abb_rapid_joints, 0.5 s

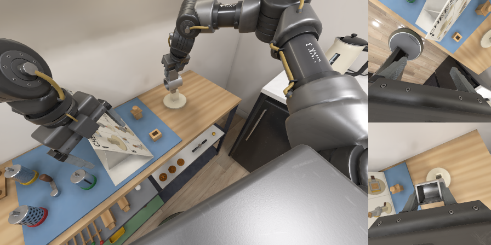R joints 111 31 -114 85 -58 -4 -42, 707 -259 251, 50 6 -86, 12 -99 0, 48. L joints 147 13 -125 130 -29 25 -114, 374 59 326, 2 -20 -98, 61 -78 18, 110. Torso joints 740. Base. Camera 119 -34 630, 57 -28 -77, -45 -90 0
T_ROB_R: MoveAbsJ [110.7,31.0,-114.0,84.8,-57.8,-3.7,-41.9], vmax, fine, tool0;
T_ROB_R: g_MoveTo 47.9;
T_ROB_L: MoveAbsJ [146.6,12.6,-124.8,129.6,-29.4,25.2,-113.5], vmax, fine, tool0;
T_ROB_L: g_MoveTo 110.0;
Set_torso [739.9];
Set_base [0.0,0.0,0.0];

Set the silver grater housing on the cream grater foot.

T_ROB_R: MoveAbsJ [108.3,28.5,-115.2,73.0,-55.1,0.8,-49.4], vmax, fine, tool0;
T_ROB_R: g_MoveTo 37.8;
T_ROB_L: MoveAbsJ [146.7,12.7,-124.8,129.7,-29.3,25.1,-113.5], vmax, fine, tool0;
